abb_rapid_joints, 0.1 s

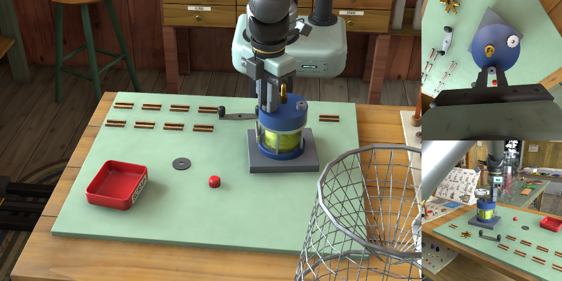R joints 31 40 52 84 -32 72 -110, 608 25 156, 0 0 -100, 70 72 0, 18. Torso joints 436. Base. Camera 1685 81 855, -79 -13 -59, -14 99 -3
MoveAbsJ [30.6,40.3,52.3,83.9,-32.4,71.7,-110.3], vmax, fine, tool0;
g_MoveTo 18.0;
Set_torso [436.4];
Set_base [0.0,0.0,0.0];

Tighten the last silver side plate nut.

MoveAbsJ [27.9,38.1,47.1,84.0,-28.5,70.3,-87.4], vmax, fine, tool0;
g_MoveTo 0.0;
Set_torso [435.3];
